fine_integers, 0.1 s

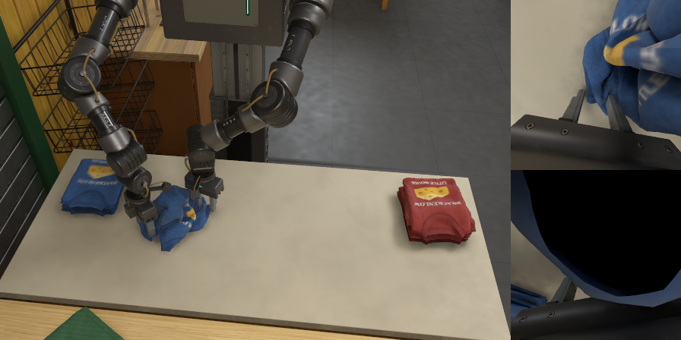R 506 -185 15, 1 0 -100, 68 73 0, 60. L 396 -22 17, 0 -1 -100, -30 -95 1, 40. Base. Camera 1445 298 1205, -71 -11 -69, -15 99 0
50622,-18528,1548,11420,29205,9,5982,39583,-2179,1666,30973,-4798,47,4037,0,0,0

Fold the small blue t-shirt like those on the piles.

50639,-18509,1285,11423,29209,-9,5986,39584,-2188,1435,30984,-4794,47,4046,0,0,-2
